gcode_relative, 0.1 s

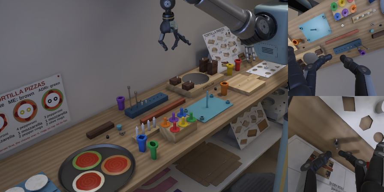R 543 -543 46, -5 6 -100, -70 71 8, 17, tips 0 -21 144, 23 102 130, 0 14 146, -23 102 130. L 479 355 398, 0 -1 -100, 46 89 -1, 20, tips 0 20 145, 23 -103 129, 0 -18 147, -23 -100 131. Base. Camera -627 1466 949, 68 -56 -47, -66 -74 -8

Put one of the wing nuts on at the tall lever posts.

T1 G91 G1 X0.2 Y0.3 Z0.1 A0.0 B0.0 C0.0 S20.0
T2 G91 G1 X-0.3 Y-1.4 Z-20.9 A0.1 B-0.2 C-3.3 S19.9
